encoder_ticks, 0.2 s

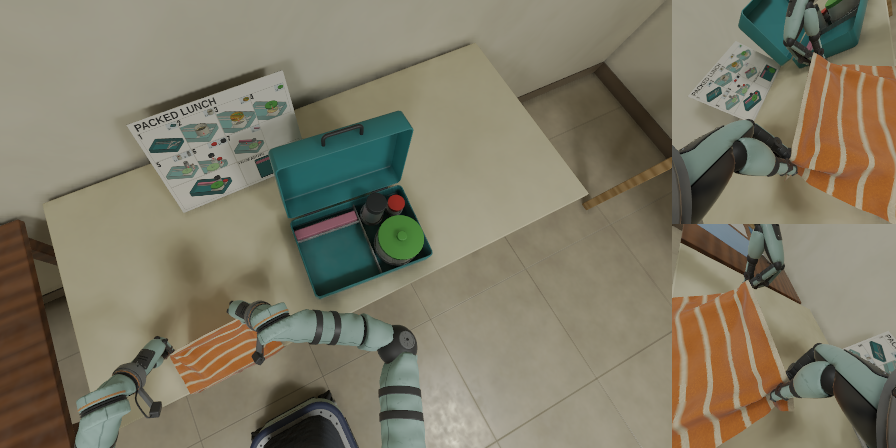R joints 67 46 -39 104 86 -91 49, 567 -97 897, -1 0 -100, 79 61 -1, 0, tips 11 34 106, 16 42 105, 3 41 106. L joints 58 33 -21 104 84 -110 46, 567 104 897, -2 0 -100, -79 61 2, 0, tips 12 -36 105, 21 -41 105, 4 -40 107. Torso joints 172. Base. Camera 426 -231 1823, 27 -18 -95, -44 -90 5
2806,2575,1604,3231,3023,1014,2607,0,11,34,106,16,42,105,3,41,106,2704,2418,1811,3226,3001,797,2574,0,12,-36,105,21,-41,105,4,-40,107,172,0,0,2048

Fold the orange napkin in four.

2834,2528,1608,3104,2998,1050,2529,0,14,53,100,16,31,101,4,35,103,2745,2380,1822,3099,2944,852,2486,0,14,-52,100,17,-30,100,4,-34,103,172,0,0,2048
